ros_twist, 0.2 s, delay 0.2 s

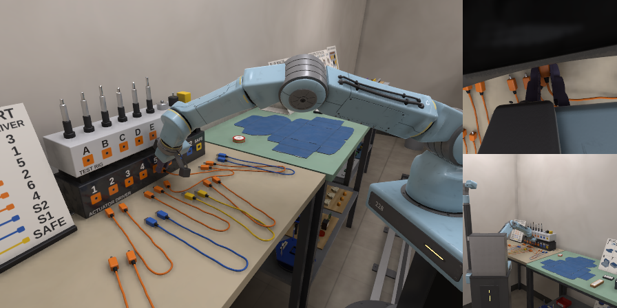R 763 -301 916, 34 -36 -87, -73 -69 0, 15. Base. Camera 733 525 1325, -20 -89 -41, -98 22 1

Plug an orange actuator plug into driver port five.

twist: {linear: {x: 0.000, y: 0.000, z: 0.000}, angular: {x: 0.00, y: 0.00, z: 0.00}}
gripper: {position: 0.000}
cmd_vel: {linear: {x: 0.000, y: 0.000}, angular: {z: 0.00}}
